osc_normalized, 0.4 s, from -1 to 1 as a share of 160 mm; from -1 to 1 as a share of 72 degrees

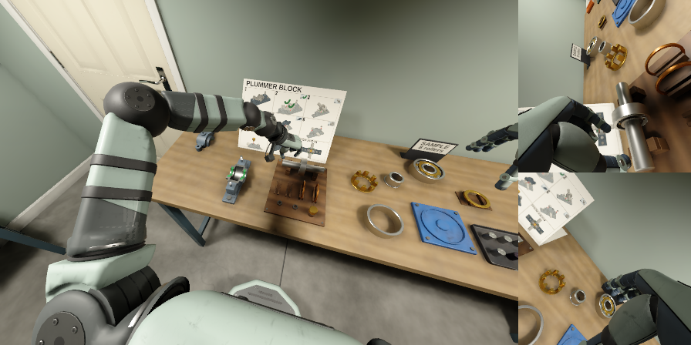R 448 -357 343, 0 0 -100, 100 0 0, 81, tips 13 -10 103, 18 89 104, 3 90 105, -11 90 102. L 590 17 128, 21 4 -98, -39 92 -5, 21, tips 13 -15 104, 13 -61 105, 6 -37 62, -8 -33 55. Base. Head 14 52. Camera 127 17 597, 60 15 -79, 25 -97 0

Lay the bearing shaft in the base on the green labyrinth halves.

[0.000, 0.000, 0.000, 0.000, 0.000, 0.000, -1.00, 0.000, 0.000, 0.000, 0.000, 0.000, 0.000, 0.000, 0.000, 0.000, 0.000, 0.000, 0.000, 0.127, -0.296, -0.043, 0.038, -0.049, -0.289, 0.45, 0.000, 0.000, 0.000, 0.001, -0.013, 0.000, 0.000, 0.000, 0.000, 0.000, 0.000, 0.000, 0.000, 0.000, 0.000, 0.000, 0.000]
